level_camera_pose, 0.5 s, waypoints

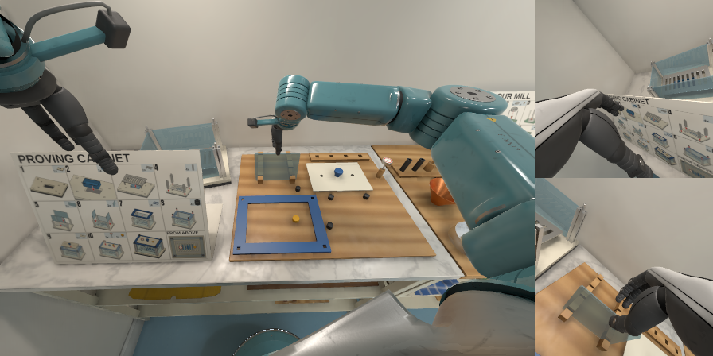R 34 343 473, 0 100 0, -2 0 100, 24, tips 15 27 125, 24 66 125, 6 66 125. L -270 167 217, 0 100 0, 84 0 -55, 96, tips 15 12 123, 21 -106 124, 4 -106 125. Base. Head -22 46. Camera 510, 0 72 70, 100 0 0
R508586368500600500498500600024t500500500i500500500m500500500 L433542304500600500584500445096t500500500i500500500m500500500 B500500500 E500500

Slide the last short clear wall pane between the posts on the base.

R508594369500600500498500600010t500508500i500492500m500494500
